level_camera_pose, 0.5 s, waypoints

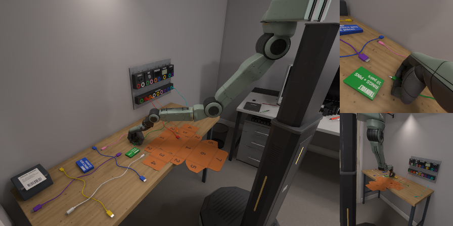R -232 691 905, -10 98 -18, -86 0 51, 0, tips 21 42 127, 25 67 130, 8 53 86, -14 49 76. Base. Camera 689, 0 45 89, 100 0 0
R442673476490598482414500551000t500500500i500500500m500500500r500500500 B500500500

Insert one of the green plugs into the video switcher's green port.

R449671475491598481410500544000t503513494i503486492m500500493r500501494
